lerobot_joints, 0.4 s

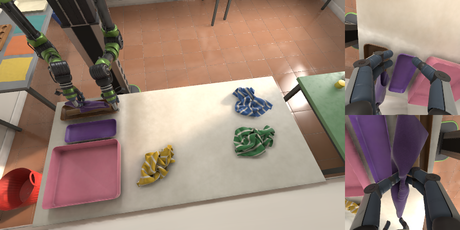R joints -34 -1 113 -22 -78 -148, 452 -19 202, 0 0 -100, -100 1 0, 0, tips 0 -8 143, 12 8 145, -12 9 145. L joints -6 -2 115 -11 -74 -164, 503 196 202, 0 0 -100, 98 19 0, 40, tips 0 29 146, 12 -28 147, -12 -28 146. Torso joints 765. Base. Camera 1037 469 1057, -44 5 -90, 15 99 -1
{"right_j1.pos": -34.1, "right_j2.pos": -1.1, "right_j3.pos": 113.3, "right_j4.pos": -21.8, "right_j5.pos": -78.3, "right_j6.pos": -147.5, "right_grip.pos": 0, "right_thumb_x.pos": 0.0, "right_thumb_y.pos": -7.9, "right_thumb_z.pos": 142.5, "right_index_x.pos": 11.5, "right_index_y.pos": 8.3, "right_index_z.pos": 144.9, "right_middle_x.pos": -11.5, "right_middle_y.pos": 8.8, "right_middle_z.pos": 145.0, "left_j1.pos": -6.0, "left_j2.pos": -2.3, "left_j3.pos": 114.7, "left_j4.pos": -11.2, "left_j5.pos": -73.8, "left_j6.pos": -163.7, "left_grip.pos": 32, "left_thumb_x.pos": 0.0, "left_thumb_y.pos": 29.1, "left_thumb_z.pos": 145.6, "left_index_x.pos": 11.5, "left_index_y.pos": -28.2, "left_index_z.pos": 146.8, "left_middle_x.pos": -11.5, "left_middle_y.pos": -28.0, "left_middle_z.pos": 146.4, "t1.pos": 765.2, "forward.pos": 0.0, "left.pos": 0.0, "turn_left.pos": 0.0}

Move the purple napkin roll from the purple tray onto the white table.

{"right_j1.pos": -34.1, "right_j2.pos": -1.1, "right_j3.pos": 113.4, "right_j4.pos": -21.8, "right_j5.pos": -78.4, "right_j6.pos": -147.6, "right_grip.pos": 0, "right_thumb_x.pos": 0.0, "right_thumb_y.pos": 1.4, "right_thumb_z.pos": 137.8, "right_index_x.pos": 11.5, "right_index_y.pos": -0.7, "right_index_z.pos": 140.8, "right_middle_x.pos": -11.5, "right_middle_y.pos": -0.1, "right_middle_z.pos": 141.1, "left_j1.pos": -6.0, "left_j2.pos": -2.4, "left_j3.pos": 114.7, "left_j4.pos": -11.2, "left_j5.pos": -73.8, "left_j6.pos": -163.7, "left_grip.pos": 32, "left_thumb_x.pos": 0.0, "left_thumb_y.pos": 29.4, "left_thumb_z.pos": 145.7, "left_index_x.pos": 11.5, "left_index_y.pos": -28.1, "left_index_z.pos": 146.9, "left_middle_x.pos": -11.5, "left_middle_y.pos": -28.3, "left_middle_z.pos": 147.0, "t1.pos": 765.2, "forward.pos": 0.0, "left.pos": 11.7, "turn_left.pos": 0.0}
